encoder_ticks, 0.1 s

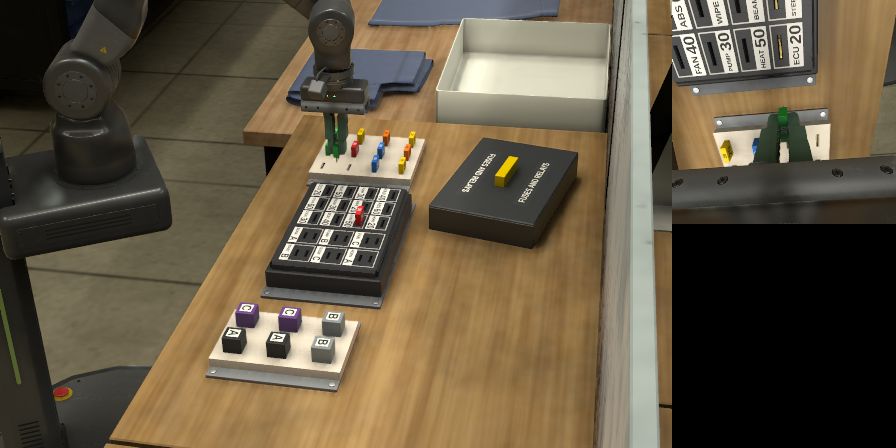R joints 20 35 95 1 49 -79, 460 -213 102, 1 1 -100, -85 52 0, 8. Torso joints 487. Base. Camera -72 -1904 963, 26 83 -50, 95 -32 -4
2275,2446,3134,2054,2609,1153,8,487,0,0,2048

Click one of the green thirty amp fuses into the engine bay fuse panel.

2345,2443,3135,2050,2612,1085,0,487,0,0,2048
